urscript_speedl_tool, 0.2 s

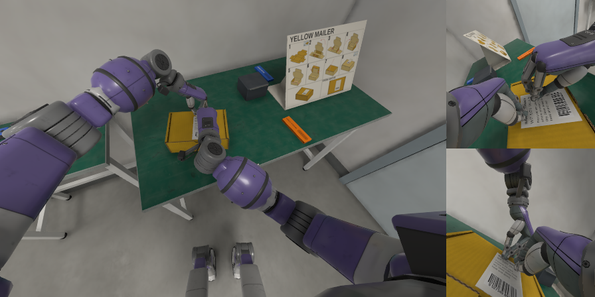R -68 430 386, -6 77 64, -6 -64 77, 0, tips 15 40 125, 21 50 126, 4 51 125, -13 51 121. L -98 446 427, -2 99 -15, -94 -7 -35, 0, tips 13 -44 124, 22 -47 124, 4 -49 123, -12 -49 121. Base. Head -4 59. Camera 1316, 0 86 52, 100 0 0

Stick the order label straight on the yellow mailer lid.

speedl(in_tool([0.002, -0.028, 0.051, 0.00, 0.00, 0.00]), a=5) # right
rq_move(255) # right
set_thumb([0.002, 0.029, -0.010]) # right
set_index([-0.001, -0.015, -0.006]) # right
set_middle([0.000, -0.010, -0.005]) # right
set_ring([0.000, 0.000, 0.000]) # right
speedl(in_tool([0.000, 0.000, 0.000, 0.00, 0.00, 0.00]), a=5) # left
rq_move(254) # left
set_thumb([-0.003, 0.023, 0.011]) # left
set_index([0.002, -0.017, 0.007]) # left
set_middle([-0.003, -0.005, 0.001]) # left
set_ring([0.000, 0.000, 0.000]) # left
set_base([0.000, 0.000, 0.00])
set_head([0.00, 0.00])
